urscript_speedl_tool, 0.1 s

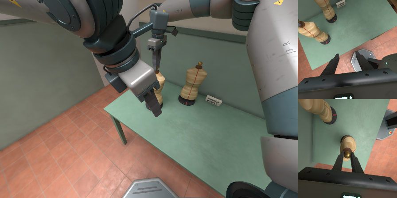R 46 313 591, 0 100 0, -53 0 -85, 27. L 3 238 213, 29 93 20, 57 0 -82, 68. Base. Camera 666, 0 71 70, 100 0 0

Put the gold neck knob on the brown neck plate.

speedl(in_tool([0.000, 0.000, 0.000, 0.00, 0.00, 0.00]), a=5) # right
rq_move(254) # right
speedl(in_tool([0.000, 0.000, 0.000, 0.00, 0.00, 0.00]), a=5) # left
rq_move(120) # left
set_base([0.000, 0.000, 0.00])
